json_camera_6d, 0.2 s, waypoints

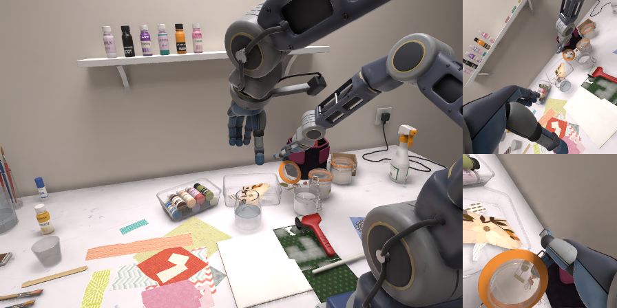R 209 51 1015, 4 92 38, -40 -34 85, 0, tips 46 77 57, 17 29 91, 4 35 94, -14 117 87. L 36 -9 510, 5 92 38, 22 36 -91, 81, tips 13 10 103, 18 -89 104, 3 -89 105, -11 -90 102. Camera 1286, -5 -92 -38
{"right": {"position": [0.209, 0.051, 1.015], "rotation": [-0.916, 0.189, -0.353, -0.398, -0.335, 0.854], "gripper": 0.000, "thumb": [0.046, 0.077, 0.057], "index": [0.017, 0.029, 0.091], "middle": [0.004, 0.035, 0.094], "ring": [-0.014, 0.117, 0.087]}, "left": {"position": [0.036, -0.009, 0.510], "rotation": [0.974, -0.127, 0.190, 0.224, 0.360, -0.906], "gripper": 0.081, "thumb": [0.013, 0.010, 0.103], "index": [0.018, -0.089, 0.104], "middle": [0.003, -0.089, 0.105], "ring": [-0.011, -0.090, 0.102]}}

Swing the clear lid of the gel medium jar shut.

{"right": {"position": [0.212, 0.042, 1.003], "rotation": [-0.902, 0.202, -0.381, -0.429, -0.328, 0.842], "gripper": 0.000, "thumb": [0.048, 0.075, 0.059], "index": [0.017, 0.030, 0.092], "middle": [0.005, 0.035, 0.093], "ring": [-0.014, 0.117, 0.086]}, "left": {"position": [0.037, -0.009, 0.510], "rotation": [0.974, -0.127, 0.190, 0.224, 0.360, -0.906], "gripper": 0.081, "thumb": [0.013, 0.010, 0.103], "index": [0.018, -0.089, 0.104], "middle": [0.003, -0.089, 0.105], "ring": [-0.011, -0.090, 0.102]}}
